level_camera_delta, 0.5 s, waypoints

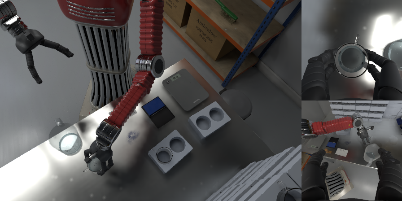R -317 728 491, 60 66 -45, -63 5 -77, 126, tips 18 -74 147, 18 74 147, -18 74 147, -18 -74 147. L -179 1033 199, -29 90 -34, -76 0 65, 53, tips 19 34 146, 18 -35 146, -18 -35 146, -18 35 146. Camera 1098, 5 89 44, 100 -5 0

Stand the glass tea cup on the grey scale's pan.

R500500500500500500500 L510474508500500500485t500477493i500537487m500536487r500465489
